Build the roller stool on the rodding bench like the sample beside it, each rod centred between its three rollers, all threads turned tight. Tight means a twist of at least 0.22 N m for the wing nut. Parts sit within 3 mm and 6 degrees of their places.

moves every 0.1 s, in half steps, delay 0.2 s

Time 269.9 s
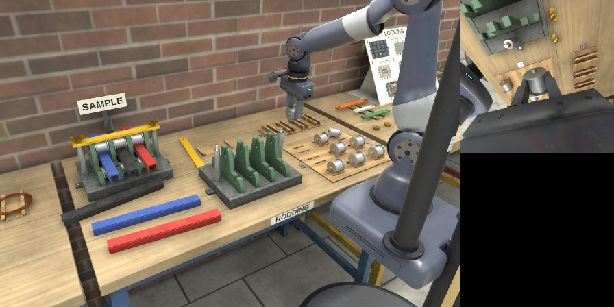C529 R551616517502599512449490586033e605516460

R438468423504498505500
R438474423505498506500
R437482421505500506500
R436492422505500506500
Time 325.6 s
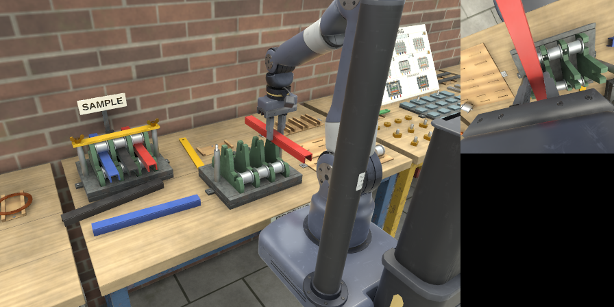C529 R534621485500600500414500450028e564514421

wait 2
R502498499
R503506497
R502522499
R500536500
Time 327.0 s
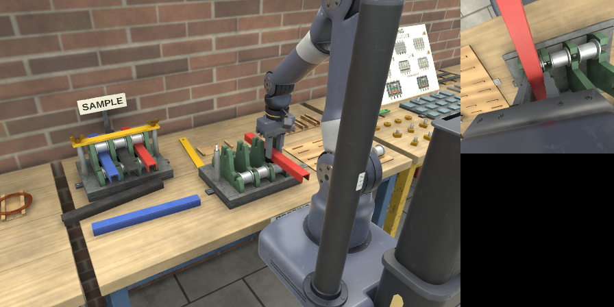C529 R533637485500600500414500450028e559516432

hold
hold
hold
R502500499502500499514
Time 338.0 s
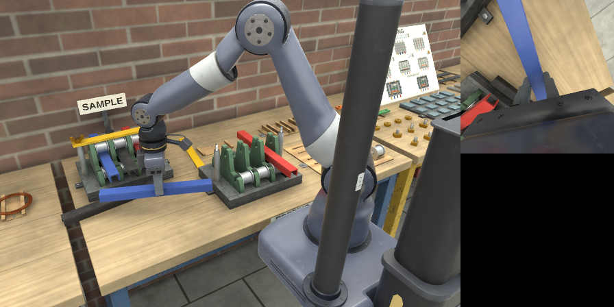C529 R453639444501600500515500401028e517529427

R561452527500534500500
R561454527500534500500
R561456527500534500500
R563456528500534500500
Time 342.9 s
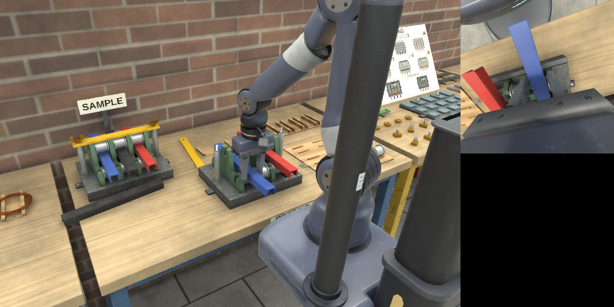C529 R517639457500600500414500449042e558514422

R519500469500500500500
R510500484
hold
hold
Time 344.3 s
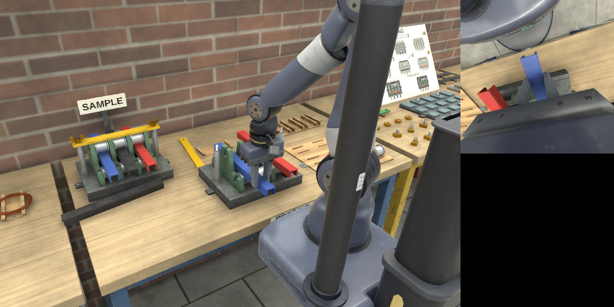C529 R521639450501600500414500449028e563514418

R487494526
R484496532
R484496532
R486498526
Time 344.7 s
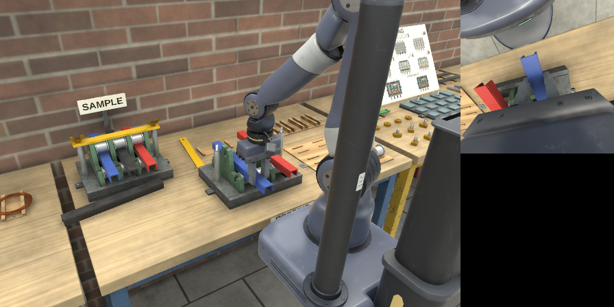C529 R519639454501600499414500449028e561514420

R489498520
R494500511
hold
hold
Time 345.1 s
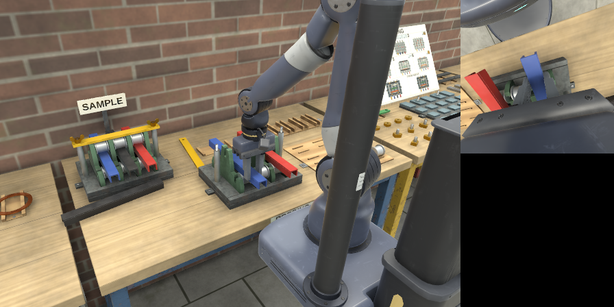C529 R516639459501600499414500449028e557515423

hold
R502500499500500500520
hold
hold
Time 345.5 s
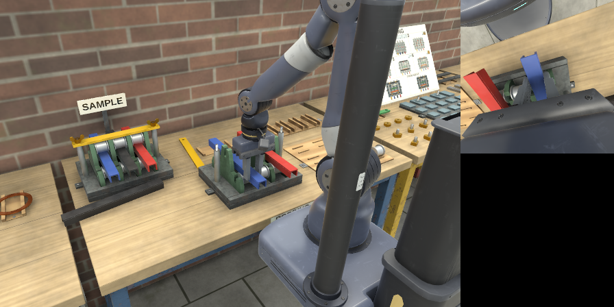C529 R516639459501600500414500449028e557515424

hold
R501494502
R500474500500502500500
R491456500501506502500
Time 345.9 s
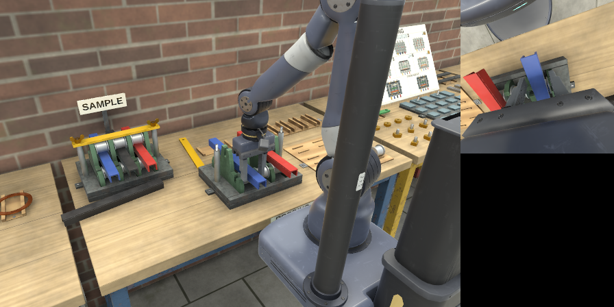C529 R516639459501600500414500449048e557515424

R458454495501516502500
R423462491500528500500
R403476490499534498500
R398484488500534500500
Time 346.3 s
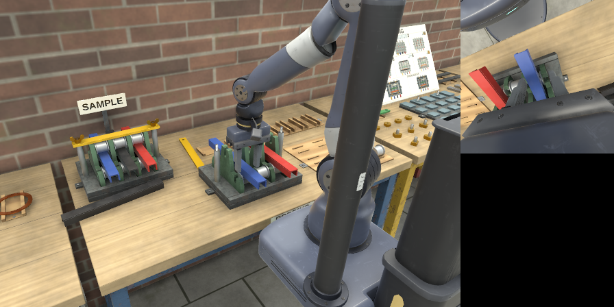C529 R507630458500600500408500460048e559514421

R396486488498534501500
R396486488498534501500
R396488488501534502500
R393488487501536502500
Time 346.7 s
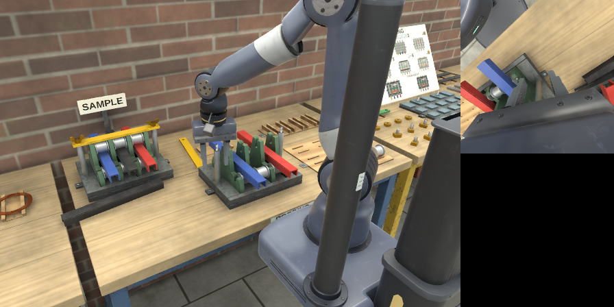C529 R487627456501600500402501482048e549516424

R396486488499536503500
R394486489499534503500
R396488488500534500500
R396492488500534500500
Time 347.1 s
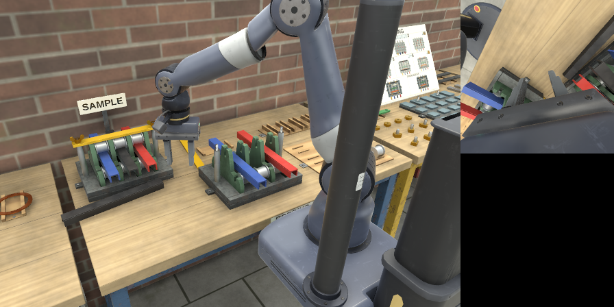C529 R463624453501600500400501509048e534521427

R396496488499534503500
R397500490499536503500
R396508488501536502500
R398516488501534502500
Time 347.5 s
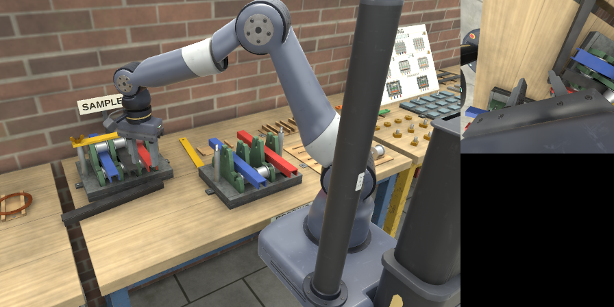C529 R437623449501600500407501538048e513533429

R402528488501534502500
R405542491501534502500
R420558493501532502500
R438568495499532503500
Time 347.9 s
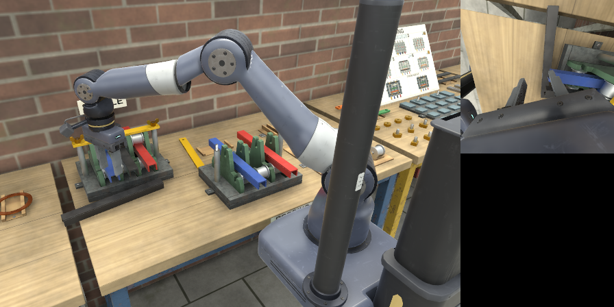C529 R415630446501600501421501561048e495550430

R461568496499528503500
R479560497501522502500
R490548498501516502500
R497536499501512502500
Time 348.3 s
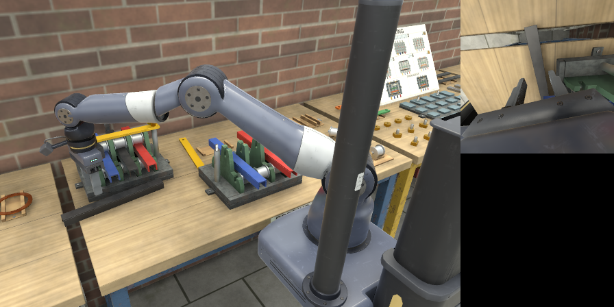C529 R405643446501600500434501575048e487563430

R500520500
hold
hold
hold
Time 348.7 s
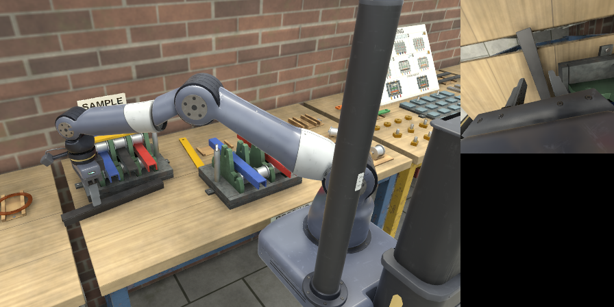C529 R404650445500600501440500580048e485568430

R503512501
R503528501
R503532501
R502526499
R502520499498500501500
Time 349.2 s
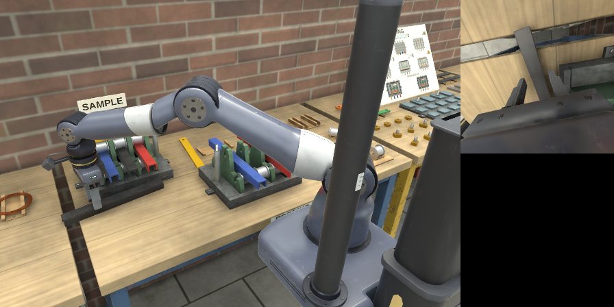C529 R404655445501600501439500580048e484569430

R502516499
R503508501
hold
hold
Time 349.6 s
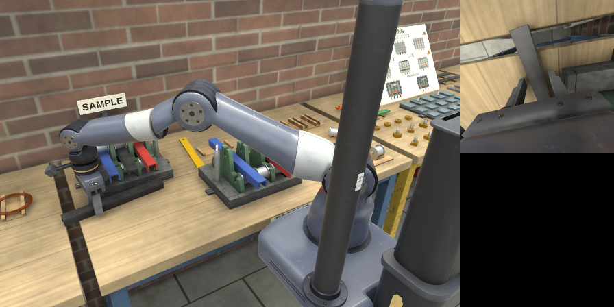C529 R404659445500600500439500580048e483572431

hold
R502498499
R502498499500500500460
R502498499500500500460
R502498499500498500460
R502498499500498500465
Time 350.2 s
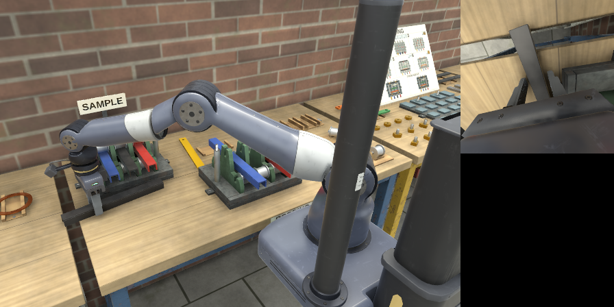C529 R404659446500600500439500580040e483572431

R502498499500500500500
hold
R507498492
R516498482
R527498468
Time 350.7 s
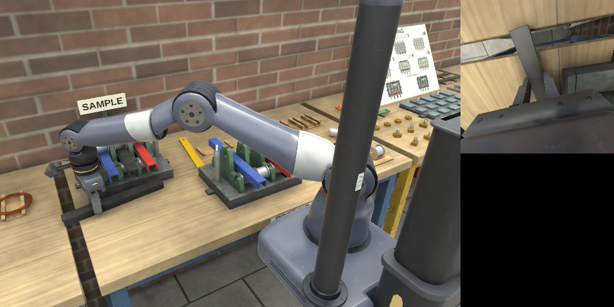C529 R404659445500600500439500579028e483572431

R535496457
R537496457
R531494462
R527494468
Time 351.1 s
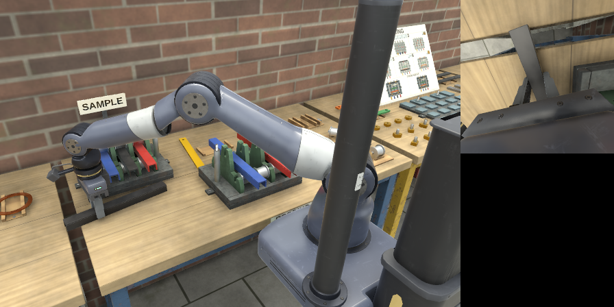C529 R409659440500600500439500579028e486565428

R521494475
R516494482
hold
hold
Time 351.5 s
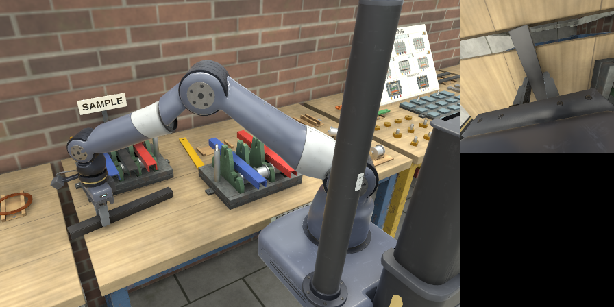C529 R414659433500600500439500579028e489559424

hold
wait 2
R503492501
hold
hold
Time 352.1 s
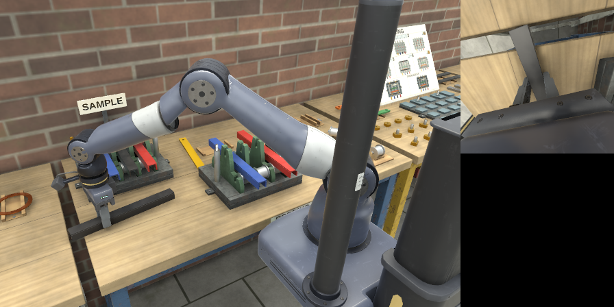C529 R415659432500600500439501579028e489558424

hold
R502494499502500499520
hold
hold
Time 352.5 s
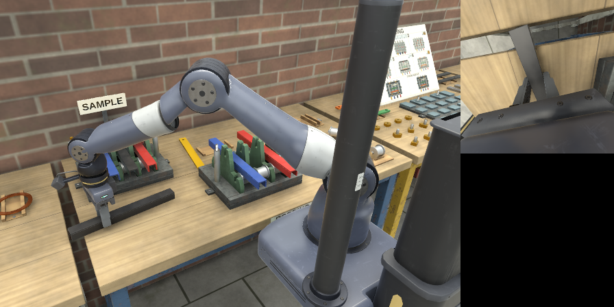C529 R415659432500600499439501579028e489558424

hold
hold
hold
R504496500
R505482502
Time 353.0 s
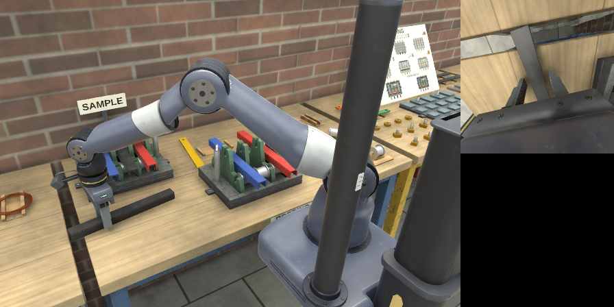C529 R415658432501600500439500579048e489558424

R510466507
R525462517
R539468528
R543480531
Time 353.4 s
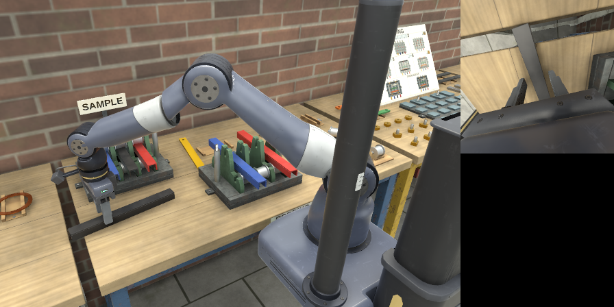C529 R416654433500600500439500579048e490556424

R537488527
R532492521
R525494517
R516496510
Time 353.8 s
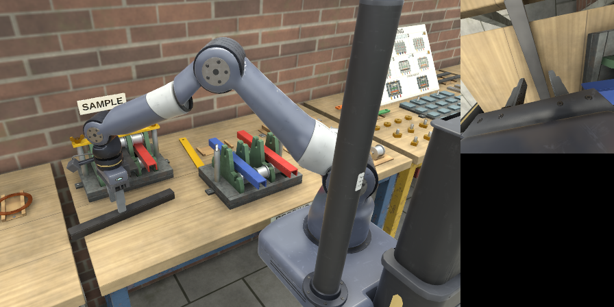C529 R424650439500600500439500579048e496548427

hold
R502498499
hold
hold
hold
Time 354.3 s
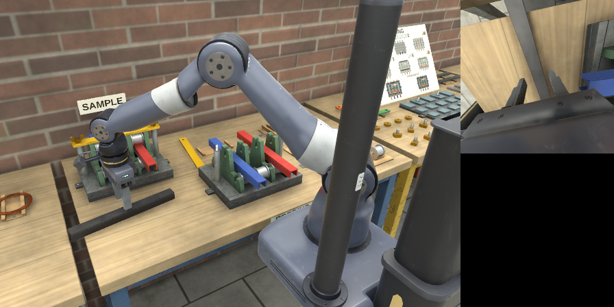C529 R427650441501600500439500579048e498546428

R502500499
hold
R502500499
hold
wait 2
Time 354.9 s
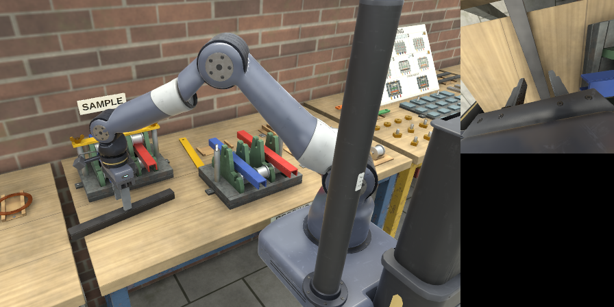C529 R426650441501600500439500579048e498546428

R500514500
R500530500
R499534498
R499526498
R502520499
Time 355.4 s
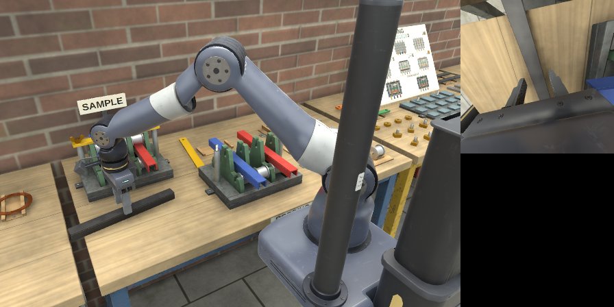C529 R426654441501600500439500579048e497548428

R502516499
R502508499
hold
hold
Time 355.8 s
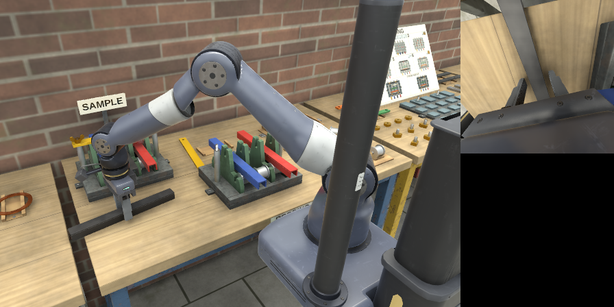C529 R426659440501600500439500579048e495551428

R502498499500500500460
R502498499500500500460
R503500501500500500460
R503498501500500500465
hold
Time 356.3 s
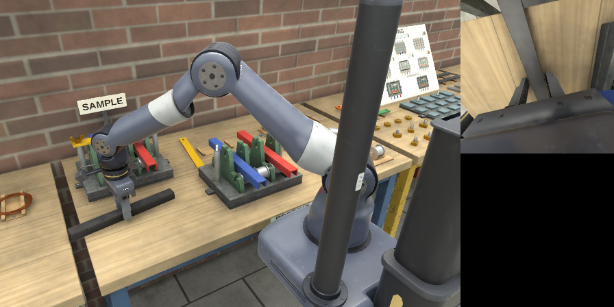C529 R426659440501600500439500579035e495551428

hold
R502496499
R503478501
R505454502500496500500
R513426505501484502500
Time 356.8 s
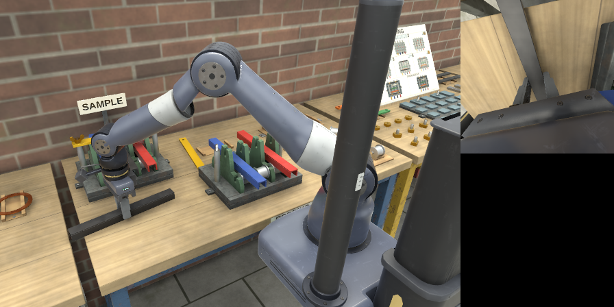C529 R426658440501600500439501579028e495550428

R526406508501472502500
R544402515500468500500
R562408520500466500500
R576420527500464500500
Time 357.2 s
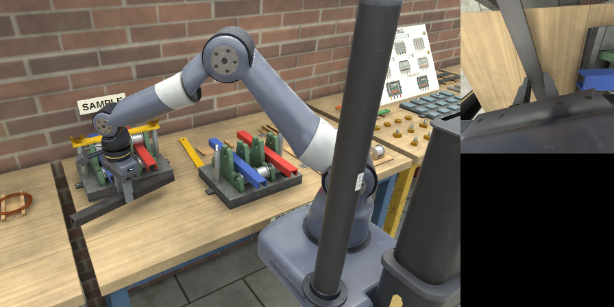C529 R430643442500600500428500569028e501543428

R585428532500464500500
R590438534500466500500
R593446534500466500500
R595452535502466499500
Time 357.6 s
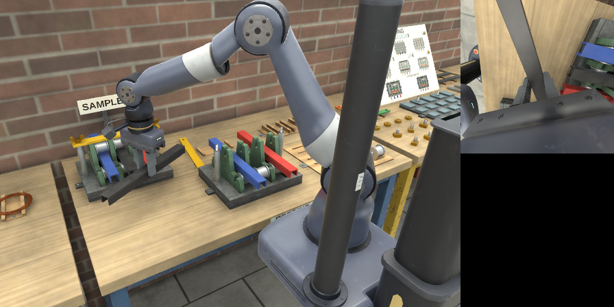C529 R446627448500600500412500547028e517530428

R598456536502466499500
R598460536499466498500
R601464537499464498500
R600466536502466499500
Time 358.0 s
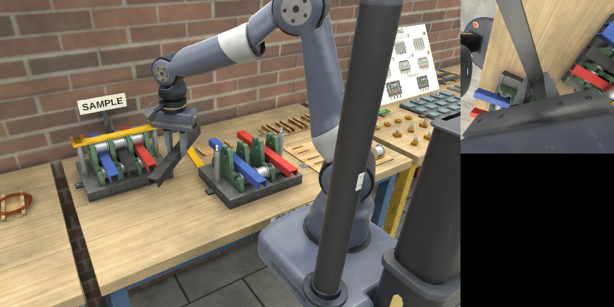C529 R467618456500600500402500522028e535521427

R603466537502466499500
R602470539500466500500
R602474539500466500500
R603480538502466499500
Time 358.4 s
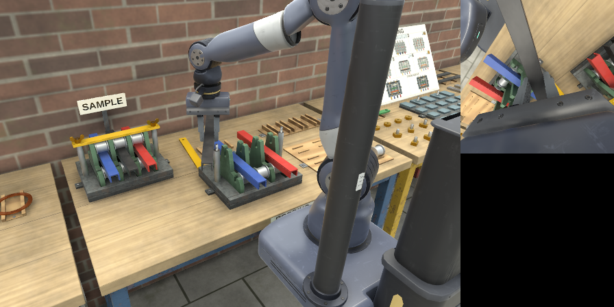C529 R488611464500600500400500495028e551516424

R602490539502466499500
R596506537502466499500
R583522532501470497500
R559534524501476497500
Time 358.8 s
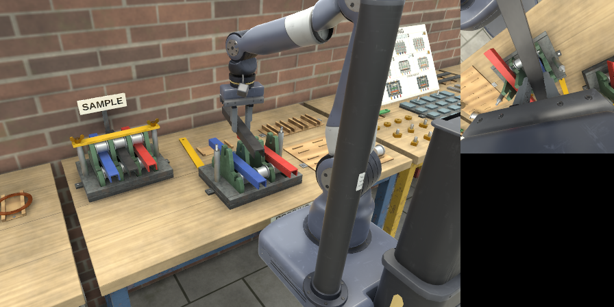C529 R512609474500600500406500465028e565514417

R536542516500482500500
R517538508500486500500
R506530504500492500500
R503516501500496500500
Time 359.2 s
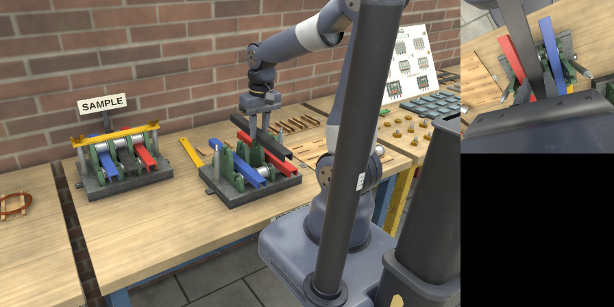C529 R521617477500600500412500452028e564514418

hold
hold
R500494500
hold
hold
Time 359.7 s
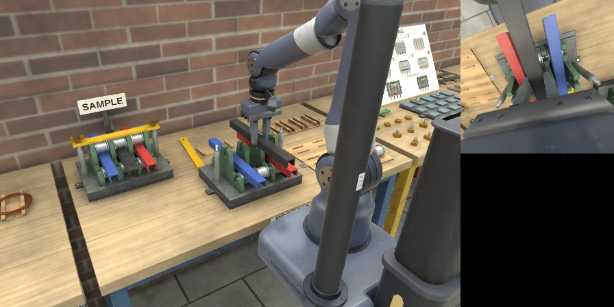C529 R521620478500600500414500450028e563514420

R500500500
R500508500
R502524499
R502536499
R502544499
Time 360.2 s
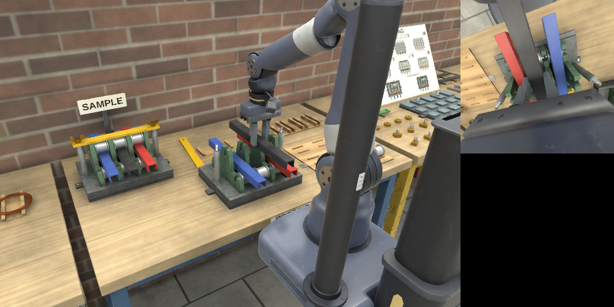C529 R521623478500600500414500450028e562514422

R500542500
R500536500
R501528502
R502522499
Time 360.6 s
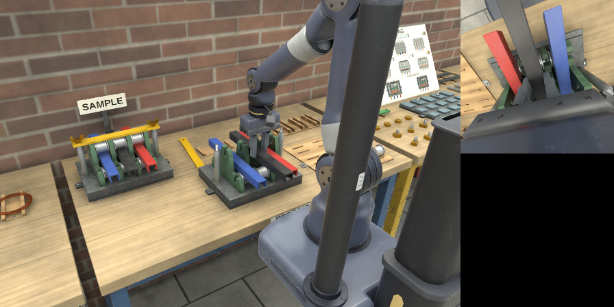C529 R521632478500600500414500450028e558515427

R502516499
R502510499502500499500
R502506499
R502502499500500500500
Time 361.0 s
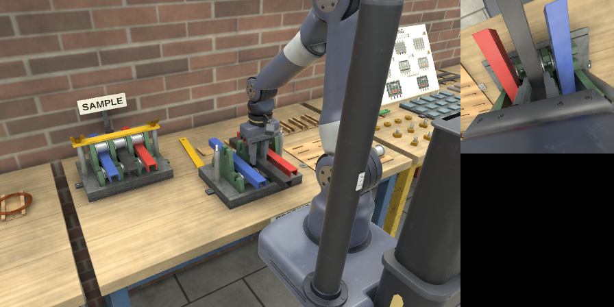C529 R521638478500600500414500450028e555516431

hold
hold
hold
R500498500500500500514
hold
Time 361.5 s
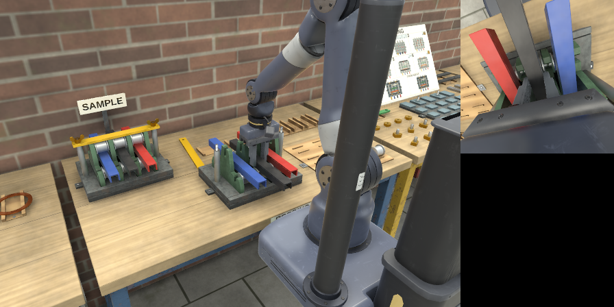C529 R521639478501600500414501450028e554516432

R502498499
hold
R507500490
R516500473
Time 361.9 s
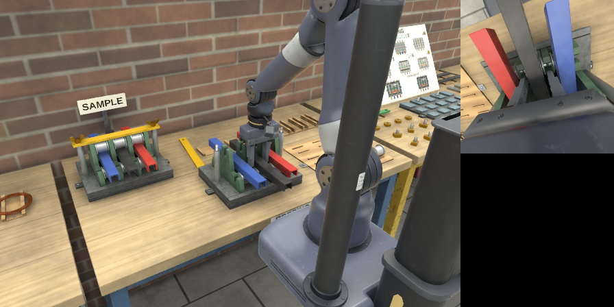C529 R521639478501600500414501450042e554516432

R528500454
R535498442
R537498441
R532500446
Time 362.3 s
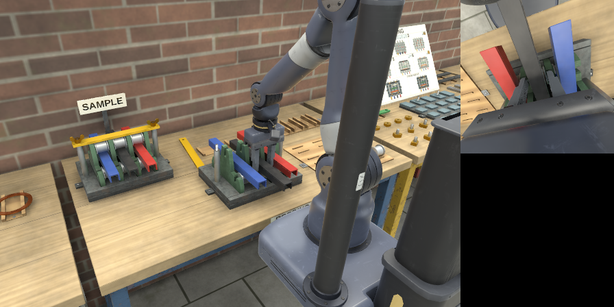C529 R525639471501600500414501450042e557515428

R528500454
R522500466
R515500475
hold
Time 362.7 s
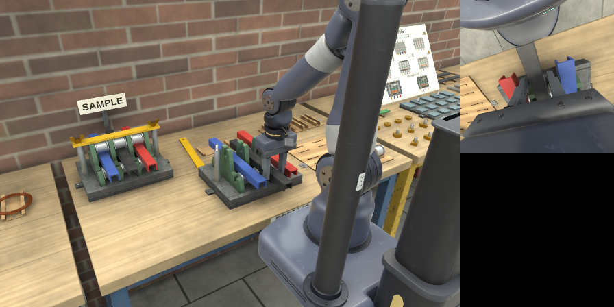C529 R532639460501600500414501450042e564514419

hold
hold
hold
hold
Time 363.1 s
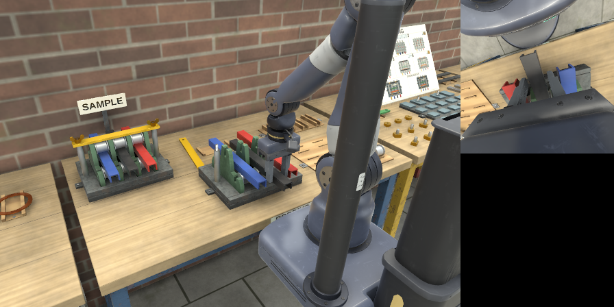C529 R533639458501600500414501450042e566514416

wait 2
R501500502500500500460
R501500502500500500460
R500500500501500502462
hold
R500500500500500500500
